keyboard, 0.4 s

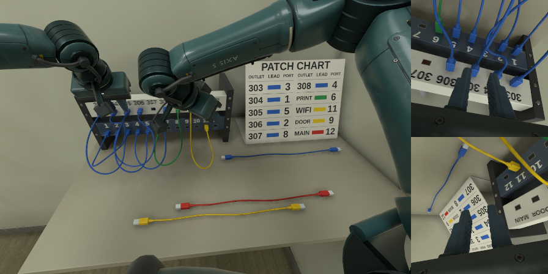R 19 247 393, 47 72 51, -74 0 67, 23. L -247 241 430, -10 85 52, -98 0 -19, 23. Base. Head -17 39. Camera 444, 0 63 78, 100 0 0

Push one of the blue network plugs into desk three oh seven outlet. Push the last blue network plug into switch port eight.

R> d6 r5 w22 i1 e5 L> a8 r2 s24 k1 q16
